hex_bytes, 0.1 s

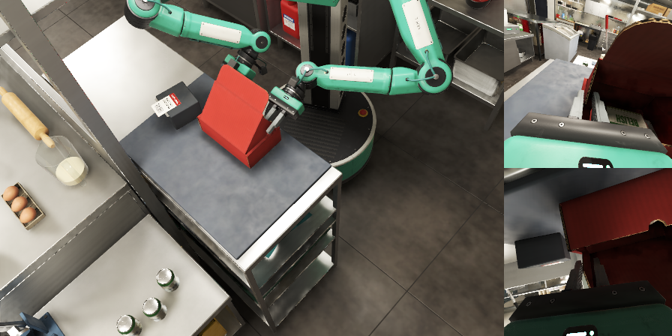R -263 1161 991, -65 46 -61, 66 -7 -75, 22. L -116 1165 844, -66 26 -70, -74 -6 67, 17. Base. Camera 2161, -12 85 51, 99 14 0

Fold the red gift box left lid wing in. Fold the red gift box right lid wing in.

800800800800800800C5F800800800800800800C61800800800
